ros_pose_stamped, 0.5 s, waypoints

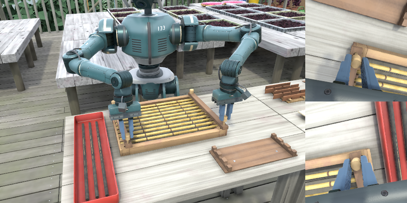R 606 -102 882, 24 4 -97, 26 -97 3, 20. L 516 290 886, 2 0 -100, 26 -97 0, 20. Base. Camera 1347 -24 1429, -88 2 -48, 4 100 -2
right_pose: {position: {x: 0.6061, y: -0.1020, z: 0.8820}, orientation: {x: -0.984, y: -0.130, z: -0.122, w: 0.002}}
right_gripper: {position: 0.0196}
left_pose: {position: {x: 0.5162, y: 0.2900, z: 0.8861}, orientation: {x: 0.991, y: 0.131, z: 0.012, w: 0.001}}
left_gripper: {position: 0.0196}
base: {forward: 0.0000, left: 0.0000, turn_left: 0.000}

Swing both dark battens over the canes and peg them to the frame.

right_pose: {position: {x: 0.6088, y: -0.1153, z: 0.8786}, orientation: {x: -0.986, y: -0.115, z: -0.122, w: 0.000}}
right_gripper: {position: 0.0002}
left_pose: {position: {x: 0.5184, y: 0.2775, z: 0.8822}, orientation: {x: 0.993, y: 0.114, z: 0.012, w: 0.001}}
left_gripper: {position: 0.0000}
